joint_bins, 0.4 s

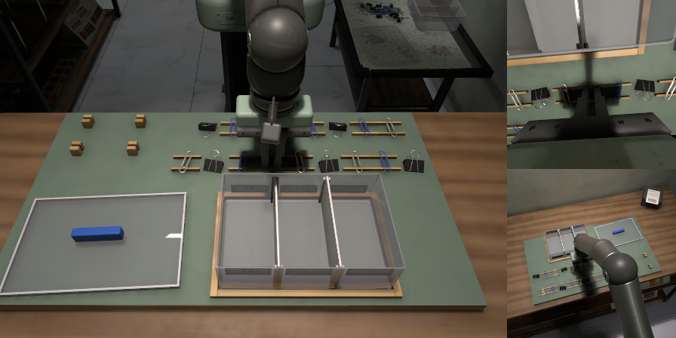R joints -6 43 1 94 -2 42 8, 597 69 37, 1 0 -100, 0 -100 0, 10. Torso joints 517. Camera 1021 41 519, -64 0 -77, 0 100 0

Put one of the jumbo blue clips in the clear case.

128 124 128 126 128 134 128 0 128
